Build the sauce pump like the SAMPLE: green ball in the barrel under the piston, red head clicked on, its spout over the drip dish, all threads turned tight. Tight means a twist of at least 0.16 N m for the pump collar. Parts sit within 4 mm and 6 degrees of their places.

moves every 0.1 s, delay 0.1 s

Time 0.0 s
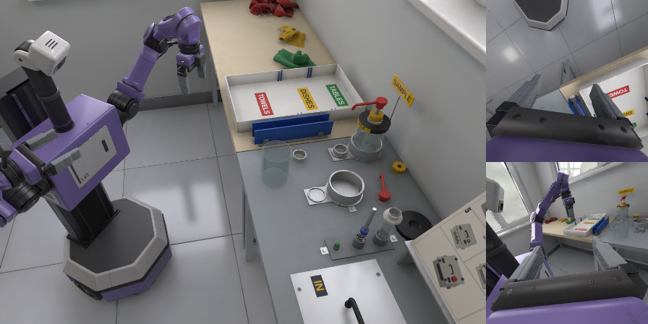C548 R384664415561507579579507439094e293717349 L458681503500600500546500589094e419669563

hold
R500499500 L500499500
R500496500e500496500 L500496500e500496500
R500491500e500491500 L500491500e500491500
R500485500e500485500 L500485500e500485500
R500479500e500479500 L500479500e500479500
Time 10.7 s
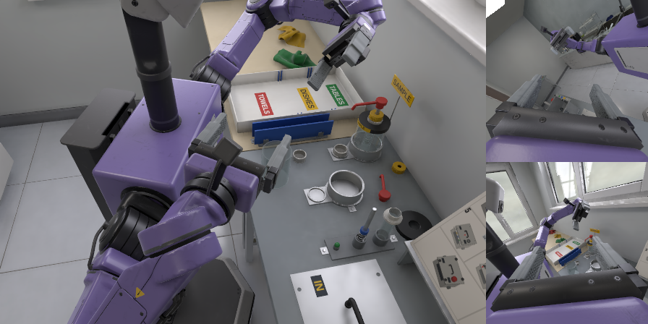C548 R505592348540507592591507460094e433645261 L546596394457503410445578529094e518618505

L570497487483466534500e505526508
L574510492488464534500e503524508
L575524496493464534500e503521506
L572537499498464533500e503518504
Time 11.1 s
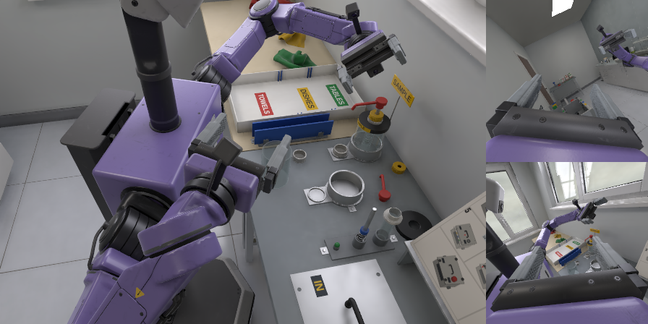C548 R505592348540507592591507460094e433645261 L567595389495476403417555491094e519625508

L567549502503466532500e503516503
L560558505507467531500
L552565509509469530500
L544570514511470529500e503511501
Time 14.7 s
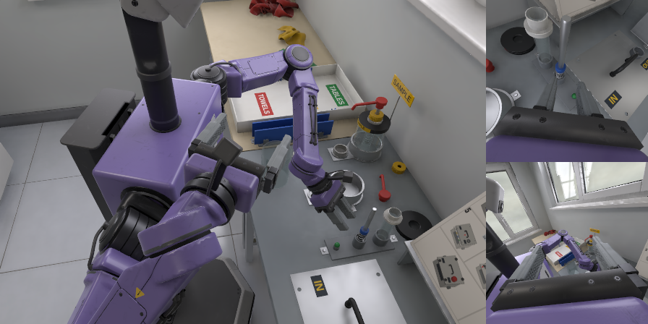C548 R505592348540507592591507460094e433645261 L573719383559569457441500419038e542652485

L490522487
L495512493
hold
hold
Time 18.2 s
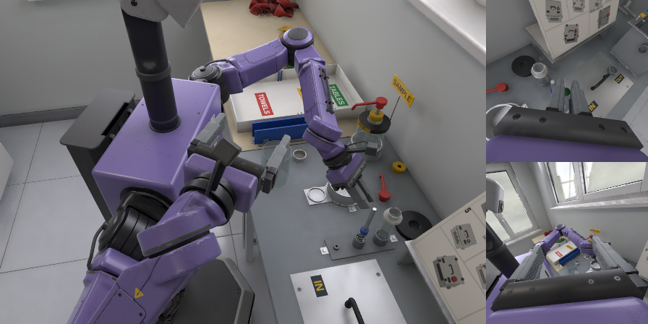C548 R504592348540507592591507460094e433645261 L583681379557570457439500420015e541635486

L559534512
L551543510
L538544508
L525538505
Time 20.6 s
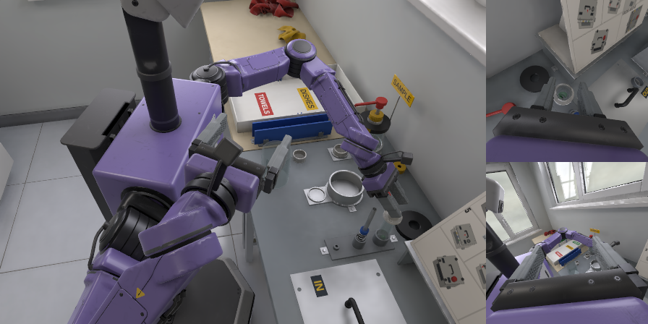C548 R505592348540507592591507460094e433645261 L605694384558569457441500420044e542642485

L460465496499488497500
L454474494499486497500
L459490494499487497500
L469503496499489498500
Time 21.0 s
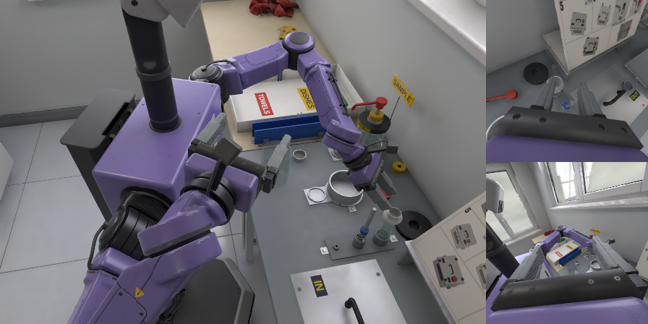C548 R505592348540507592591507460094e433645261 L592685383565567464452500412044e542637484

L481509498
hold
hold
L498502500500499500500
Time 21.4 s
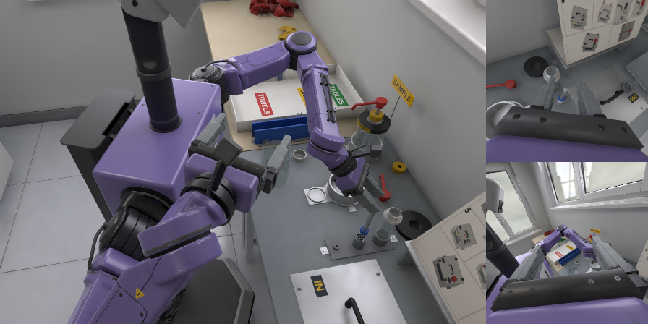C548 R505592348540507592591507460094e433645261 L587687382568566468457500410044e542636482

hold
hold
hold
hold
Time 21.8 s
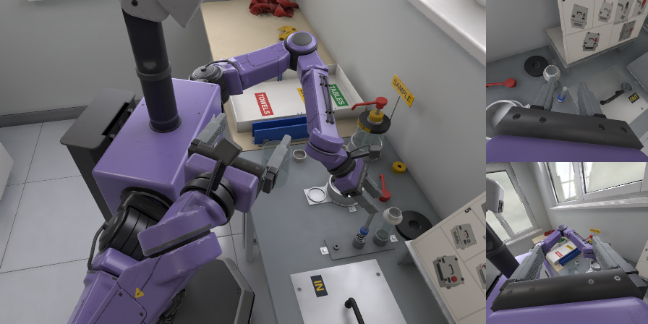C548 R505592348540507592591507460094e433645261 L587688382568566468458500409044e543636482

L502507499
L504515498
L505523497
L506525497
L505523498
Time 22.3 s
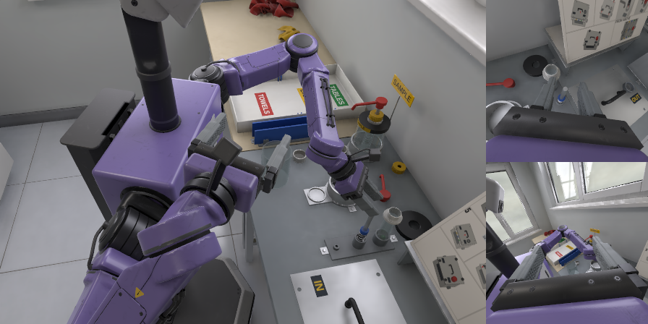C548 R505592348540507592591507460094e433645261 L588692382568566468458500409044e544639481

L504518499
L502511499
hold
L500502500
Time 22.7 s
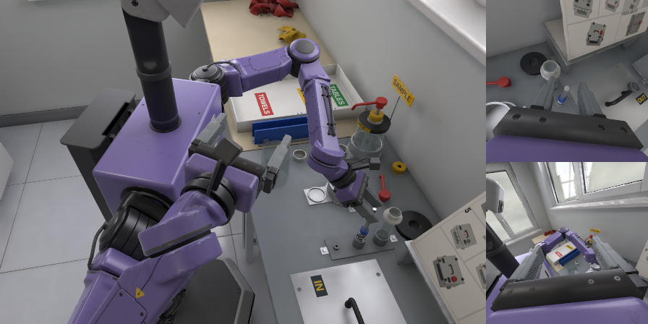C548 R505592348540507592591507460094e433645261 L589698381568566468458500409044e544641480

L500500500500500500478
hold
hold
hold
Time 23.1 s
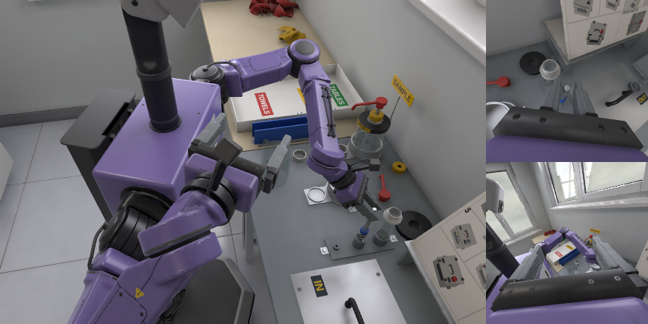C548 R505592348540507592591507460094e433645261 L589698381568566468458500409022e544641480

L500500500500500500486
hold
hold
hold
L500500500500500500496
L500500500500500500504
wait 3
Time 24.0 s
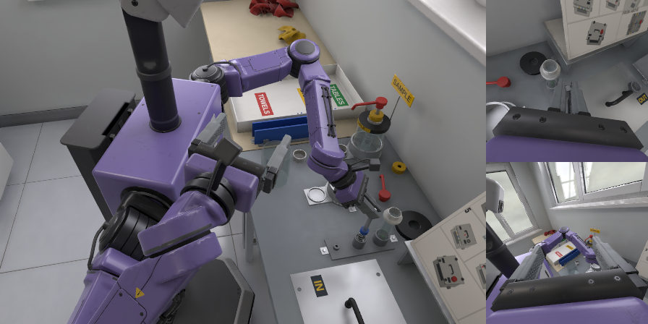C548 R505592348540507592591507460094e433645261 L589698381568566468458500409011e544641479

hold
L500489500
L500478500
L500464500e497487504
L500456501499500499500
L500449501498500497500
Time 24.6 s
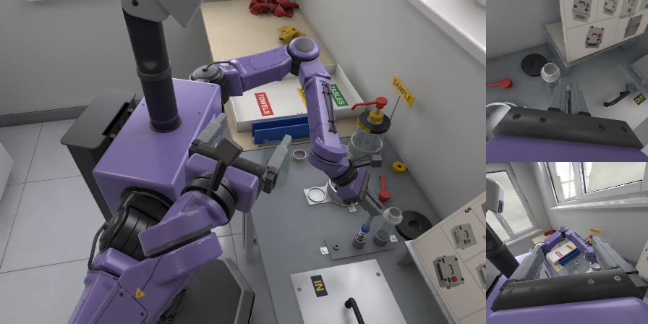C548 R505592348540507592591507460094e433645261 L589691381568566468458500409011e543638481

L501443501497500493500
L502437501496500491500
L504432502495500489500
L506431506494500488500
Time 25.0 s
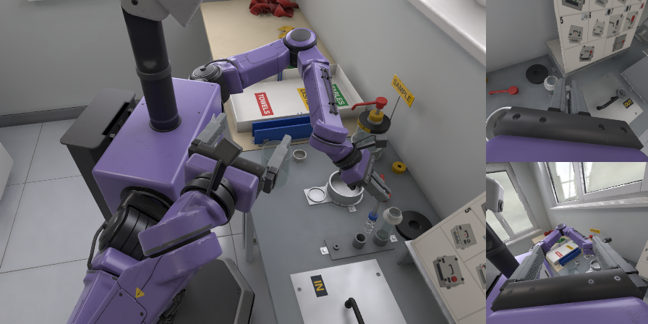C548 R505592348540507592591507460094e433645261 L590673381572560466458500409011e541631483

L510435512494500487500
L515455519494500486500
L518480523494500487500
L515504519495500489500
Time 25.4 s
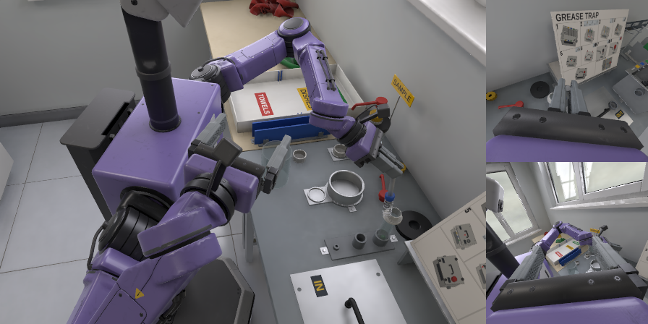C548 R505592348540507592591507460094e433645261 L593655385580547463458500409011e537629490

L510517513496500492500
L504517506
L501511502499500497500
L500505500
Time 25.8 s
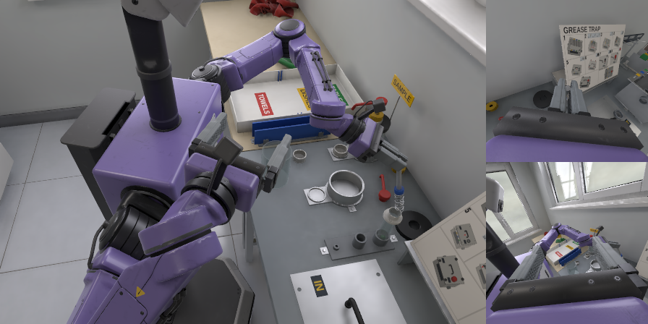C548 R505592348540507592591507460094e433645261 L596659389584539461458500409011e536633493

hold
hold
hold
hold
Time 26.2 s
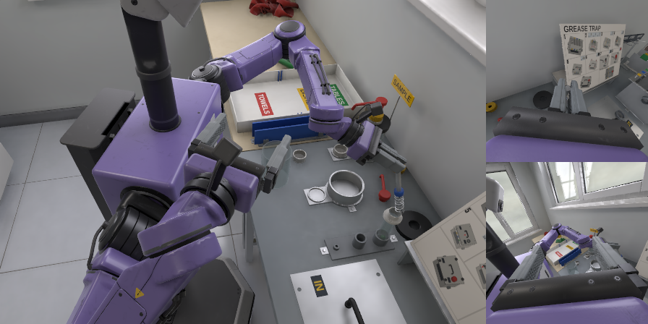C548 R505592348540507592591507460094e433645261 L596659389584538461458501409011e536633493

hold
L497502501499500499500
L495505502
L494507504
L494507504
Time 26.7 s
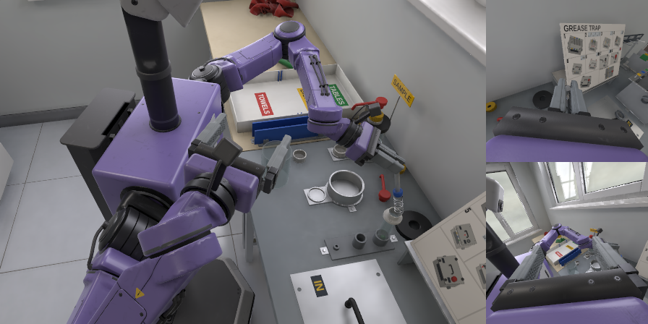C548 R505592348540507592591507460094e433645261 L595661390584537461458500409011e535634494

L497505502501500501500
L501503500502500504500
L510500495504500509500
L519498491507500514500
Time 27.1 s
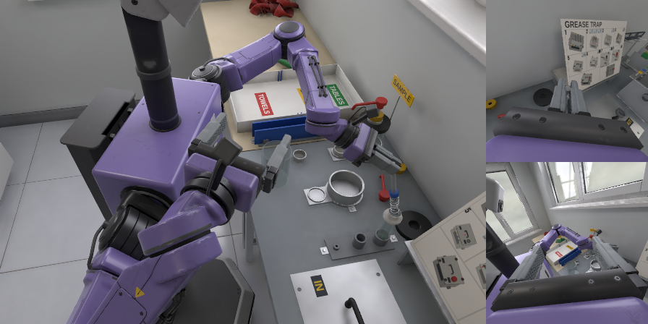C548 R505592348540507592591507460094e433645261 L595662390583541461458500409011e535634494

L526498488509500518500
L528500486509500519500
L525502488507500517500
L519504490505500512500
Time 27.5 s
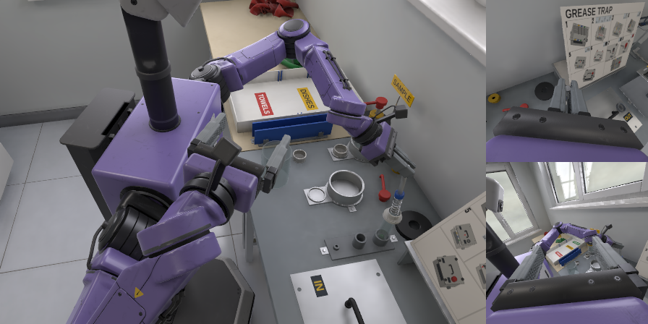C548 R505592348540507592591507460094e433645261 L603662386573559466458501409011e539629485

L512504494503500507500
hold
hold
hold
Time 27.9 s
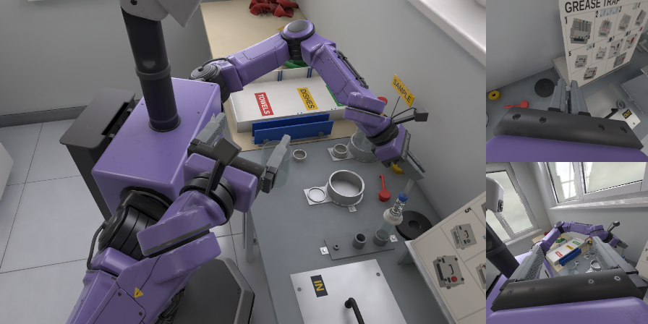C548 R504592348540507592591507460094e433645261 L606662384569565468458500409011e541627482

hold
L501514500
L501526500e503515501
L501540501
L502548501
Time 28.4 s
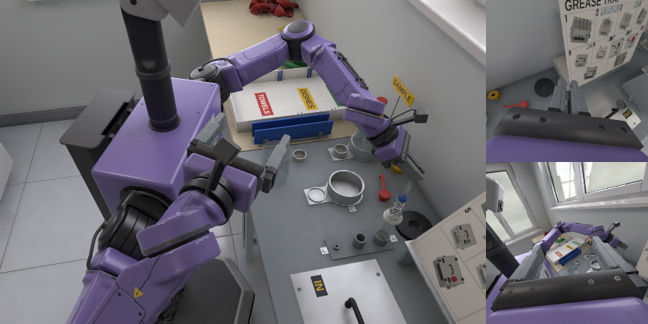C548 R504592348540507592591507460094e433645261 L606665384569565468458501409011e542630482

L502552500
L502553500
L501554500
L501552500
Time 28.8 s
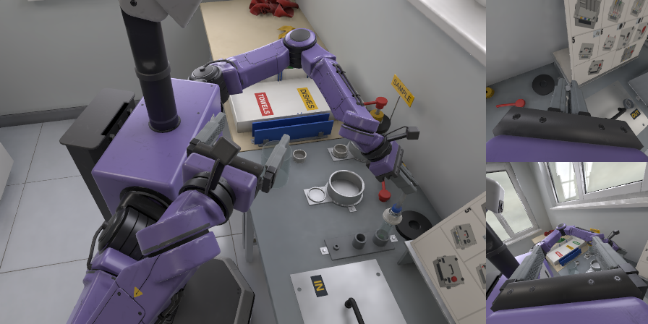C548 R504592348540507592591507460094e433645261 L606679384569564468458501409011e543636481

L501547500
L501540500
L501532500
L501526500
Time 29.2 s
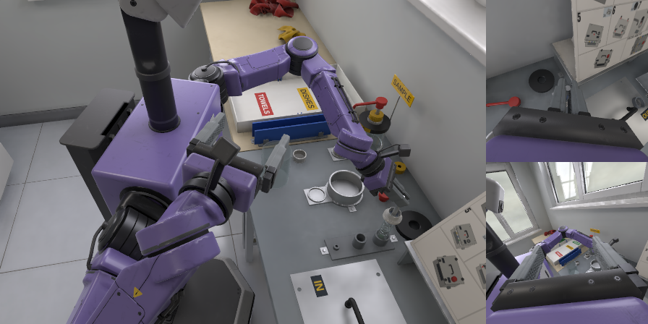C548 R504592348540507592591507460094e433645261 L606691384570564468458501409011e544641481

L500519500
hold
L500508500
hold
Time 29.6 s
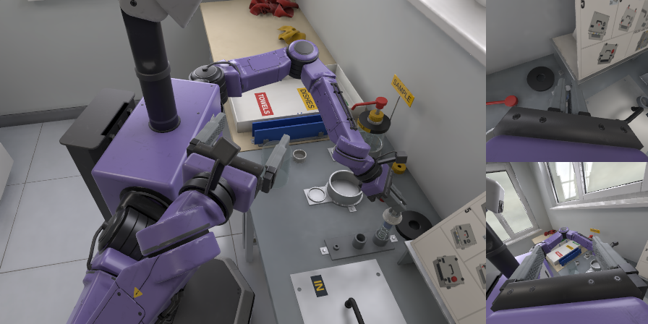C548 R504592348540507592591507460094e433645261 L606695384570564468458501409011e544642480

hold
L501504500500501502525
L501501500
L501498500
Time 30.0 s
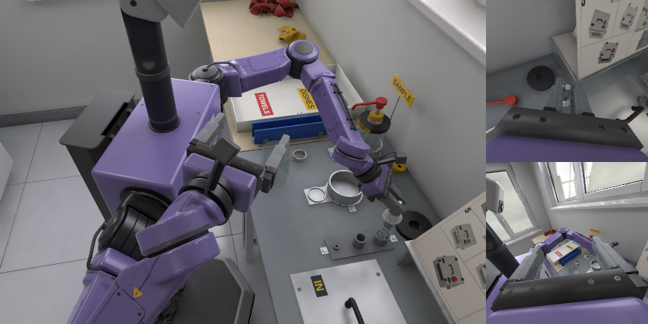C548 R505592348540507592591507460094e433645261 L606696384569565468457500410036e544643480

L500495500
hold
hold
hold
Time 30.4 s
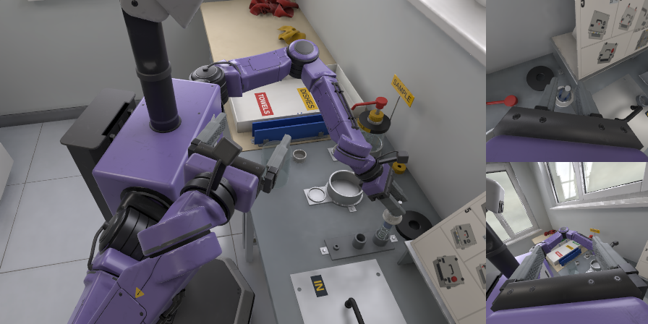C548 R504592348540507592591507460094e433645261 L606695384568565467457500410036e544642481

hold
hold
hold
hold
L497488501
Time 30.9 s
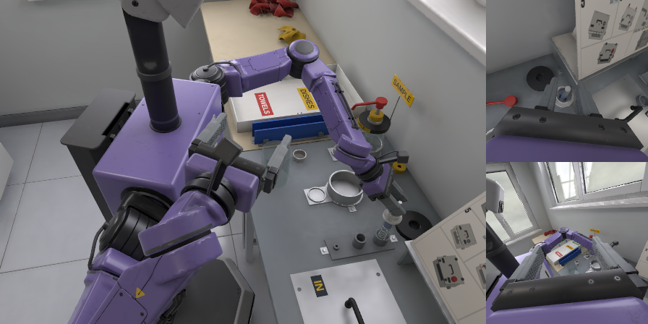C548 R505592348540507592591507460094e433645261 L606695384568565467457500410036e544642481

L495475504500499500526
L497463512500497500500
L502461522500494500500
L513474537500489500500
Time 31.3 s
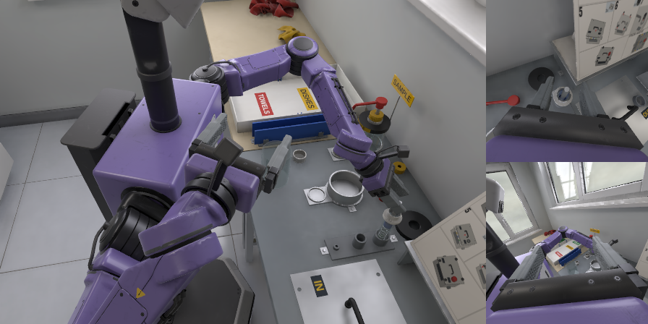C548 R505592348540507592591507460094e433645261 L606687386569565469458500409062e542638483

L523492550500485500500
L529515557500482500500
L531531560500480500500
L530541559500480500500
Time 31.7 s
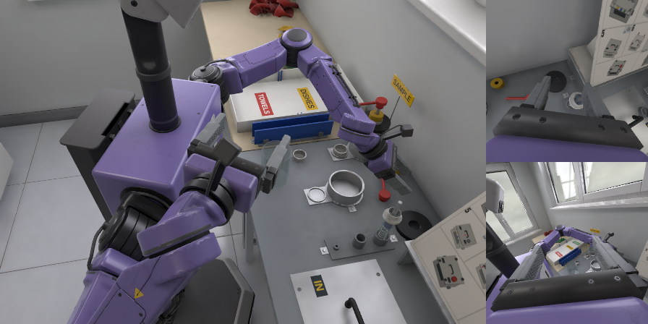C548 R505592348540507592591507460094e433645261 L612685401573565479473500404062e539638489

L529544558500480500500e496521510
L529546558500480500500
L529546558500481500500
L529546559500481500500
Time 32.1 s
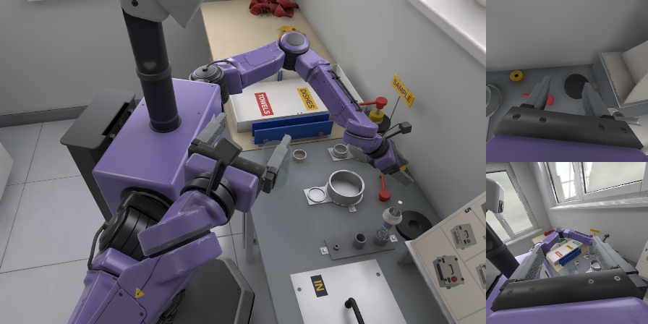C548 R505592348540507592591507460094e433645261 L621699419576565495494500400062e538644492

L528546558500481500500
L528546558500480500500
L527545557500480500500
L527544557501481500500
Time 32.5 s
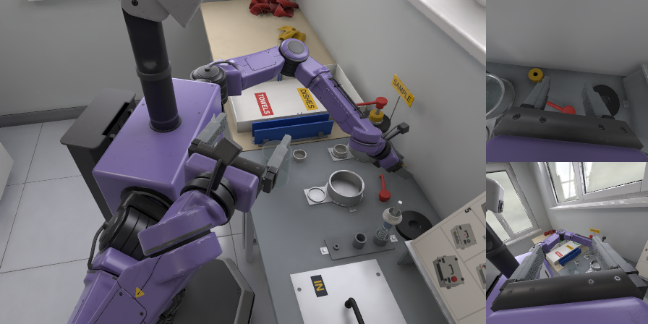C548 R505592348540507592591507460094e433645261 L630713437575566511515499401062e538650491

L526543554501482500500
L522537546500485500500
L517529536500488500500
L510518523500492500500
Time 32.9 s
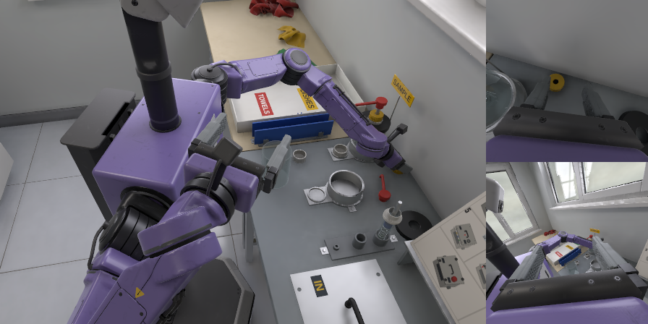C548 R505592348540507592591507460094e433645261 L638726454571566525534500406062e540655487

L505509512
hold
hold
hold
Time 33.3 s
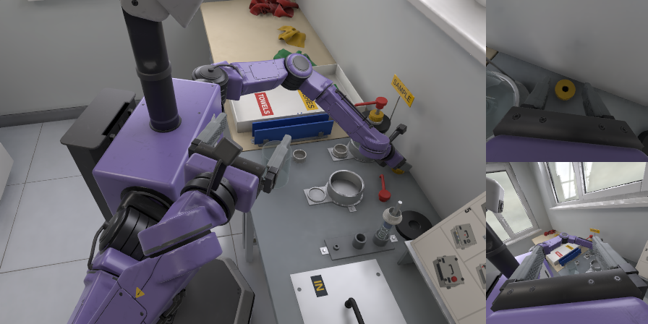C548 R505592348540507592591507460094e433645261 L640730458570566529539500408062e540657486

L504510503
L507519505
L509524505
L508522503
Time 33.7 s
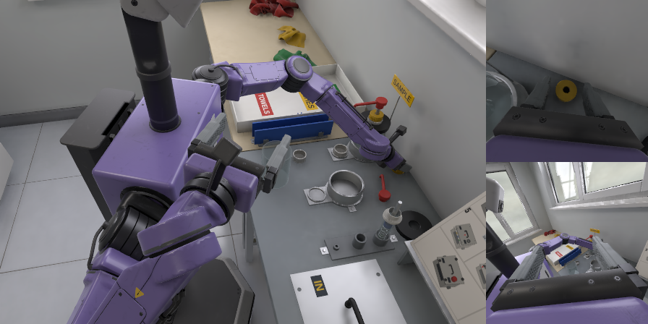C548 R505592348540507592591507460094e433645261 L642734459570566529539500408062e541659484

L505514502
L502507501
hold
L499501500500500500494
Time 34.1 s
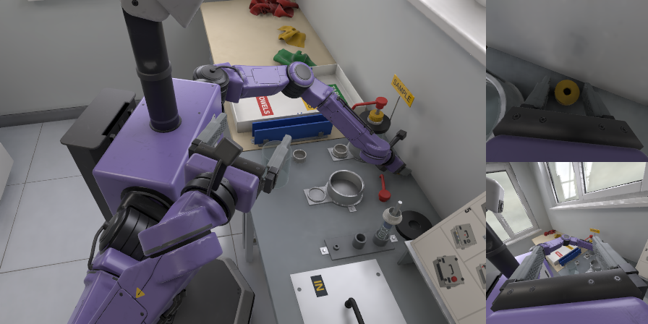C548 R505592348540507592591507460094e433645261 L643738460570566529539500408062e542661482

L500500500
hold
L500500500
hold
L500500500500500499483
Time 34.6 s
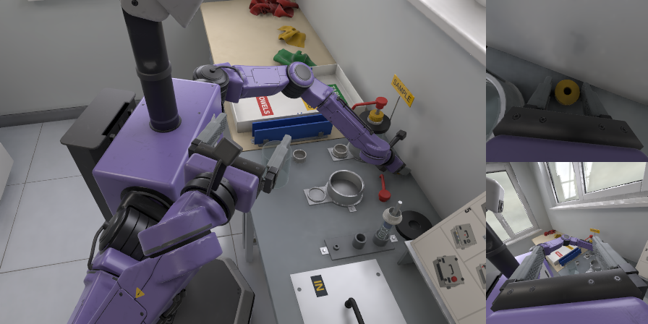C548 R505592348540507592591507460094e433645261 L643738460570566529539500408056e542661482

hold
hold
hold
hold
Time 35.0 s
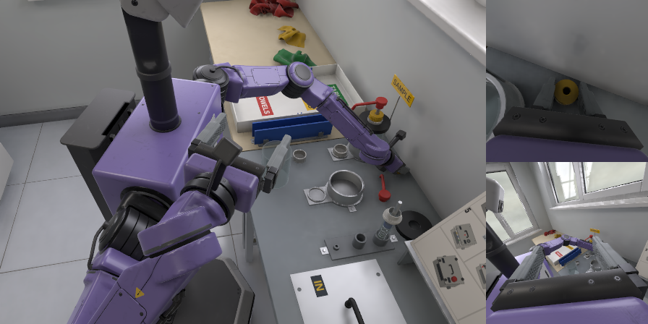C548 R505592348540507592591507460094e433645261 L643738460570565529539500408044e542661482

hold
L498489496500501500500
L495476490500502500500
L489463477500505500500
L482456463500509500500
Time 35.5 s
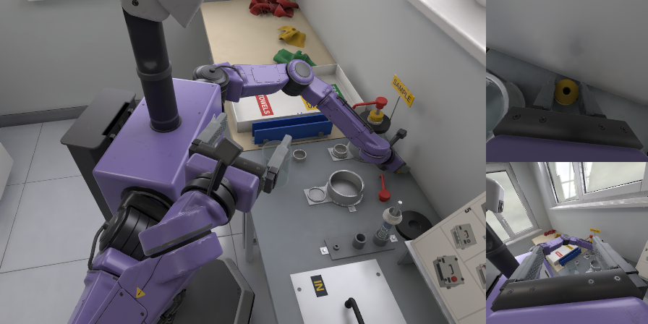C548 R505592348540507592591507460094e433645261 L642732457571565528537500407044e541658484

L477453454500511500500e496478514
L475452448500512500500e497479510
L475451447500512500500e498479507
L475451446500513500500e500479503
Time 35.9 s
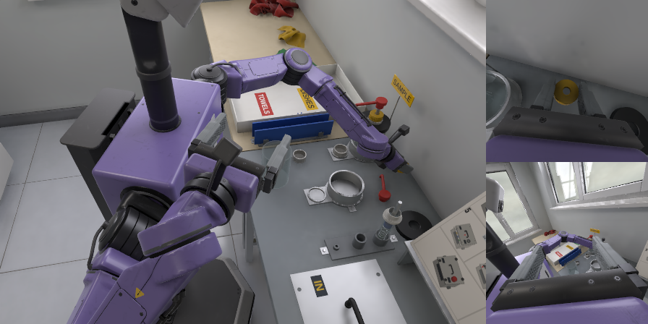C548 R505592348540507592591507460094e433645261 L635718442574565519525500403044e540651488

L474450446500513500500
L474450446500513500500
L474451446500513500500
L474451445500513500500
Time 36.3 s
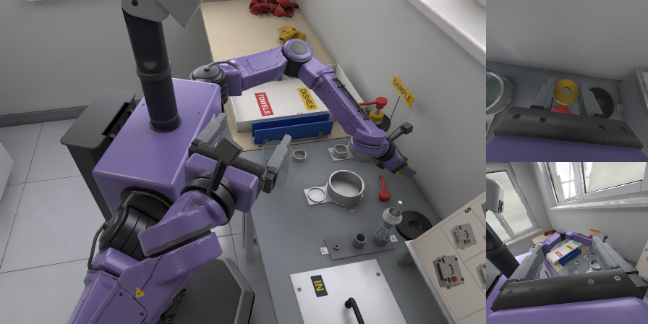C548 R505592348540507592591507460094e433645261 L627702426576565509512500401044e540644488

L474451446500513501500
L473451446500513500500
L473453445500513500500
L472457444500513500500
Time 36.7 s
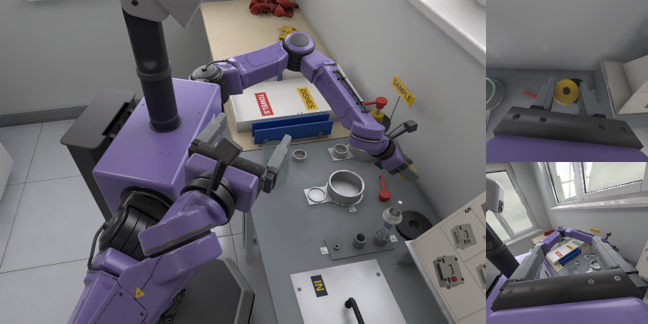C548 R505592348540507592591507460094e433645261 L619687409576565498498500400044e541637485

L471472442500514500500
L471490442500515500500
L475507450500513500500
L482516463500510500500
